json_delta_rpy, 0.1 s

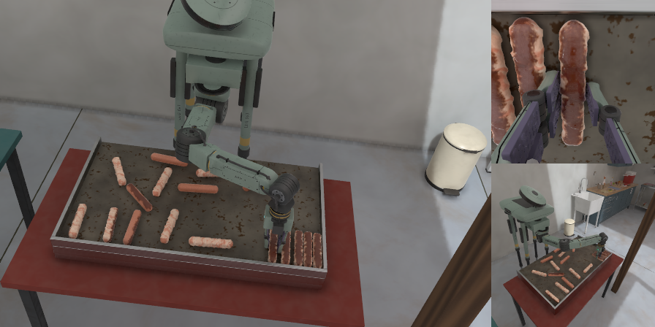R 772 271 26, 0 0 -100, 0 -100 0, 28. Base. Camera 1789 153 1284, -74 0 -68, -8 99 9

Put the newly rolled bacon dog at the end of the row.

{"arm": {"position": {"x": -0.2, "y": 0.2, "z": -0.3}, "grip": 0.33}}
